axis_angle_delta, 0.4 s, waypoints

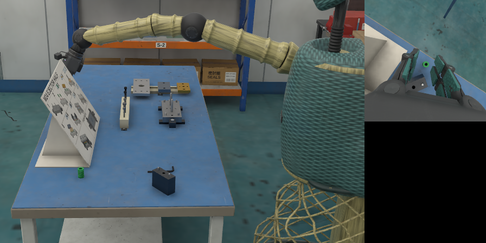R 1138 -178 117, 41 24 -88, 50 -87 0, 40. Base. Camera 320 1801 922, 13 -90 -42, -99 -16 3

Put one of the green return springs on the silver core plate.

position: 1.5 0.1 -2.5; rotation: 0.17 -0.96 -0.20 0.5
base: 0.0 0.0 0.0
